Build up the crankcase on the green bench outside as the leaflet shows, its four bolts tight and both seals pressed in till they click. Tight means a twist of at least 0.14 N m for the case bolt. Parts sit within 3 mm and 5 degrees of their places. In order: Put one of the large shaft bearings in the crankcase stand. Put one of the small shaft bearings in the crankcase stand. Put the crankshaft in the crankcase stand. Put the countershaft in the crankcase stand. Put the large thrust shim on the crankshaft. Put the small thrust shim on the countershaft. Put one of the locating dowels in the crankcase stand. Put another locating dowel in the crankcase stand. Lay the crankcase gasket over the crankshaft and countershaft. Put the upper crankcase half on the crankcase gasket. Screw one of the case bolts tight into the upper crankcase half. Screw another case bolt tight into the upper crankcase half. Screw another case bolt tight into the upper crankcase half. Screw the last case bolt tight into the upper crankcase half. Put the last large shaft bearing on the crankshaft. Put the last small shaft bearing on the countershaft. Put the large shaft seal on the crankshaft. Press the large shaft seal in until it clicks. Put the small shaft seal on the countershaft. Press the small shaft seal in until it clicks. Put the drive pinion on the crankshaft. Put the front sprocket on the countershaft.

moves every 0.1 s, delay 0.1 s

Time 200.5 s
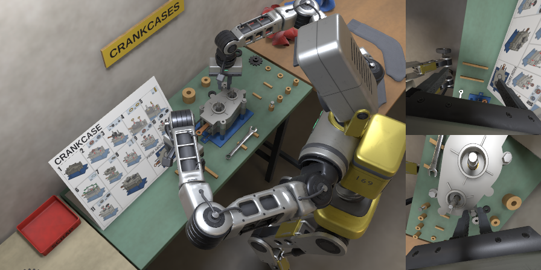C556 R519790501500600500401500490020e584734532 L487774411500600500424500565110e504718341

R499500500500447500500
R500500500500447500500
R500500500500447500500e500500500
R500500500500450500500
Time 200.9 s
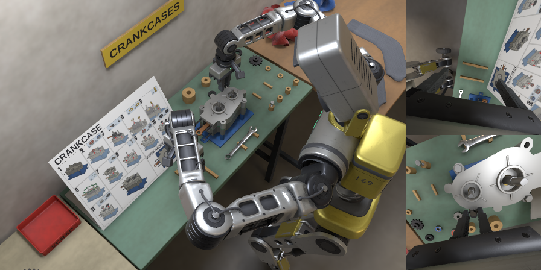C556 R519790501500600500438500421020e584734532 L487774411500600500424500565110e504718341

R500500500500469500500
R500500500500489500500
hold
R500500500500500500487
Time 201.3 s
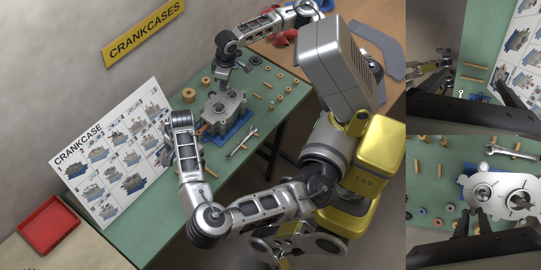C556 R519790501500600500472500404020e584734532 L487774411500600500424500565110e504718341

hold
hold
hold
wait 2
R500500500500522500500
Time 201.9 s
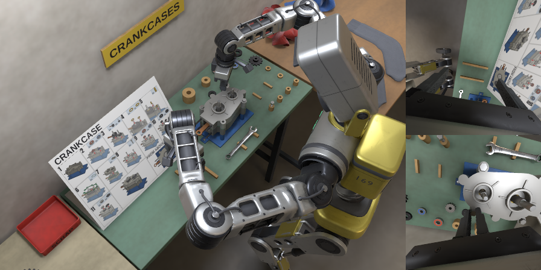C556 R519790501500600500472500404012e584734532 L487774411500600500424500565110e504718341

R500500500500545500500
R500500500500553500500e500498500
R500500500500553500500
R500500500500553500500e501496500
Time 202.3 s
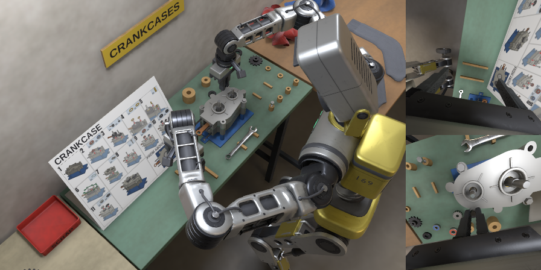C556 R519790501500600500427500432012e584734532 L487774411500600500424500565110e504718341

R500500499500553500500
R500500499500553500500
R500500499500553500500e501496500
R500500499500554500500
